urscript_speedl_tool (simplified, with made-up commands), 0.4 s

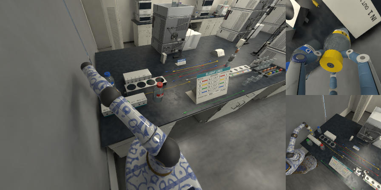R -367 590 593, -4 97 23, -83 9 -55, 45, tips 0 -33 145, 24 14 145, -27 15 145. Base. Camera 797, 0 75 66, 100 0 0

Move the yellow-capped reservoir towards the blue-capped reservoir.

speedl(in_tool([-0.002, -0.001, -0.007, 0.00, 0.00, 0.00]), a=5)
rq_move(200)
set_thumb([0.000, 0.002, -0.002])
set_index([0.000, 0.000, 0.000])
set_middle([0.000, 0.000, 0.000])
set_base([0.000, 0.000, 0.000])
